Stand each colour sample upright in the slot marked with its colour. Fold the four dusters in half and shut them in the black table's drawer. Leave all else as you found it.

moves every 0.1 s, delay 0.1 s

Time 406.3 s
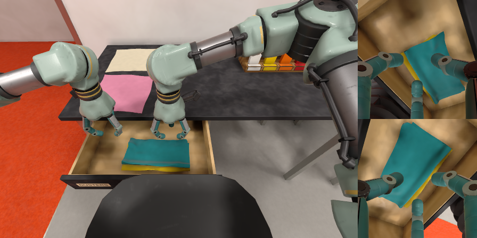C549 R494604326500600500500500400044t500470646i526515646m474515647e562523319 L443604329499600499500501600045t500530647i526485647m474484646e382556297 E500549

B502561501
B502565500
B502567500
B503566500
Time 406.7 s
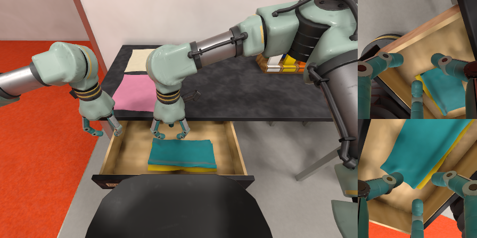C549 R495604326500600500500500400044t500470646i526515646m474515647e565523320 L443604329500600500500500600045t500530647i526485647m474484646e386556297 E500549

B502564500
B502560500
B502553501
B502544501
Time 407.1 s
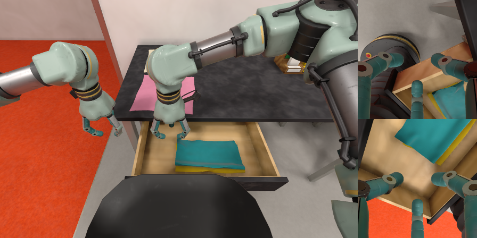C549 R496604326501600500500500400044t500470646i526515646m474515647e565523320 L444604329500600500500500600045t500530647i526485647m474484646e386556297 E500549

B501533500
B500521500
hold
hold
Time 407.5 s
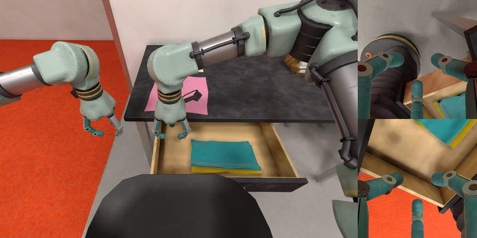C549 R496604326501600500500500400044t500470646i526515646m474515647e564523320 L445604329500600500500500600045t500530647i526485647m474484646e385556298 E500549

hold
hold
hold
hold
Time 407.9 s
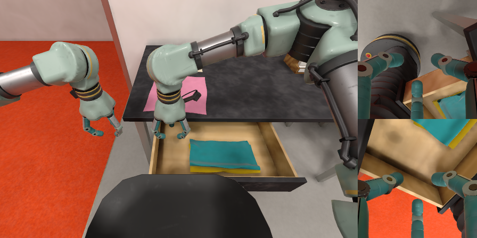C549 R495604326500600500500500400044t500470646i526515646m474515647e561523320 L443604329499600500500500600045t500530647i526485647m474484646e382556298 E500549

hold
hold
hold
R504498502503500500500t500497500i502501500m497501500 L504497502503500500500t500503500i502499500m498499500
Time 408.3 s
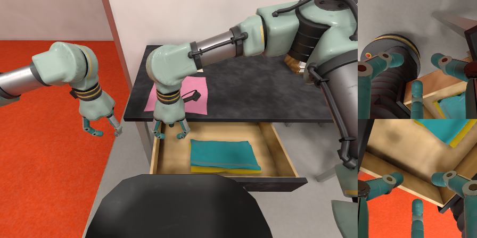C549 R495604326500600500500500400044t500470646i526515646m474515647e562523320 L443604329500600500500500600045t500530647i526485647m474484646e382556298 E500549

R506497506506500500500 L507496506506500500500
R511495511510500500500m498501500 L513495511510500500500
R515494515514500500500 L518494515514500500500
R520493519517500500500 L522493520517500500500
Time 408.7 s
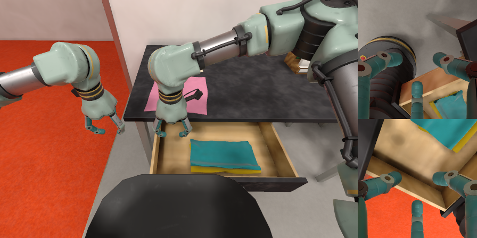C549 R497603329501600507500507400049t500467646i528516646m472516647e563522319 L446603331500600506500494600049t500533647i528484647m472484646e383556298 E500549

R522492522520500500500 L525492523520500500500
R523492524521500501500 L526491525522501500500
R523492525522500501500 L527491525522501500500
R523494527522500501500 L526494527522500500500
